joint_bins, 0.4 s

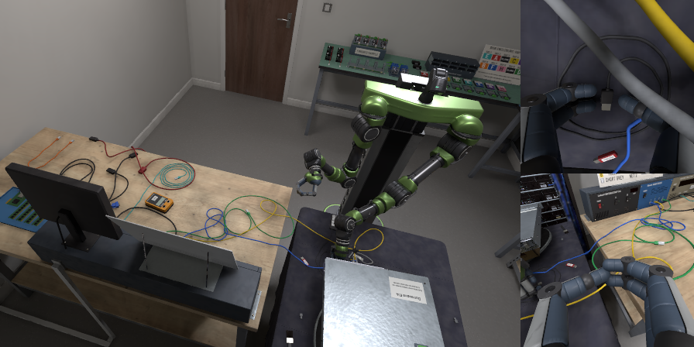R joints 61 -7 141 72 -94 59, 430 -469 980, 86 -36 -35, -39 -92 0, 0, tips 0 -5 128, 12 3 130, -12 3 130. L joints -45 53 39 -37 -68 -118, 636 -235 780, 6 1 -100, 98 18 6, 27, tips 0 23 129, 12 -21 130, -12 -21 130. Torso joints 480. Base. Camera 1466 -524 2107, -70 -11 -70, -24 97 8

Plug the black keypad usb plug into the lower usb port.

128 128 128 128 128 128 0 128 128 128 128 128 128 128 128 128 128 128 128 128 128 128 31 128 123 128 128 133 128 128 133 128 128 128 128 128
